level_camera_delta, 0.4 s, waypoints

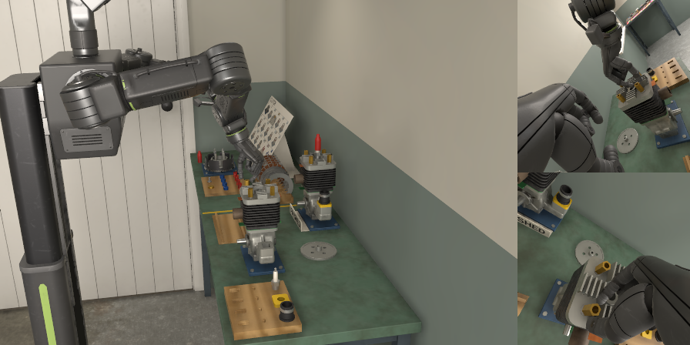R -42 530 1442, -26 97 2, 96 26 -10, 9, tips 12 24 104, 14 53 105, 5 38 53, -8 34 48, -18 34 44. L -84 462 1633, 17 95 -26, -51 31 80, 18, tips 14 -18 90, 14 -60 91, 5 -36 62, -8 -34 55, -18 -32 50. Base. Camera 776, -1 34 94, 100 2 0

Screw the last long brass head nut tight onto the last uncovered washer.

R501501501500383501501t500499500i499502500m500499508r500500504l500500505 L501500499500500500501t500500500i500500500m500500500r500500500l501500500 B500500500
